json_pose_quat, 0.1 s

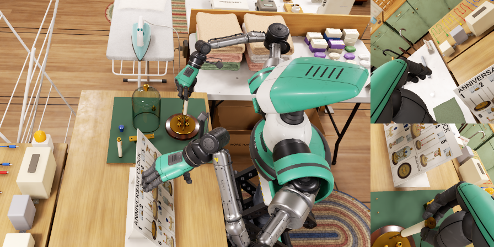R 340 -344 266, 1 0 -100, 64 77 0, 10, tips 16 31 124, 24 57 125, 6 56 125, -10 43 56, -22 41 51. L 436 240 492, 0 0 -100, -100 0 0, 96, tips 15 12 123, 21 -106 124, 4 -106 125, -13 -107 122, -28 -104 102. Base. Camera 473 801 1336, -8 -67 -73, -100 4 7
{"right": {"position": [0.340, -0.344, 0.266], "rotation": [0.003, 0.339, 0.941, 0.000], "gripper": 0.010, "thumb": [0.016, 0.031, 0.124], "index": [0.024, 0.057, 0.125], "middle": [0.006, 0.056, 0.125], "ring": [-0.010, 0.043, 0.056], "little": [-0.022, 0.041, 0.051]}, "left": {"position": [0.436, 0.240, 0.492], "rotation": [0.000, -0.707, 0.707, -0.002], "gripper": 0.096, "thumb": [0.015, 0.012, 0.123], "index": [0.021, -0.106, 0.124], "middle": [0.004, -0.106, 0.125], "ring": [-0.013, -0.107, 0.122], "little": [-0.028, -0.104, 0.102]}, "base": [0.000, 0.000, 0.000]}

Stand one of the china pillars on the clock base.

{"right": {"position": [0.339, -0.344, 0.233], "gripper": 0.000, "thumb": [0.017, 0.042, 0.121], "index": [0.023, 0.053, 0.124], "middle": [0.006, 0.051, 0.123], "ring": [-0.011, 0.042, 0.056], "little": [-0.021, 0.041, 0.051]}}
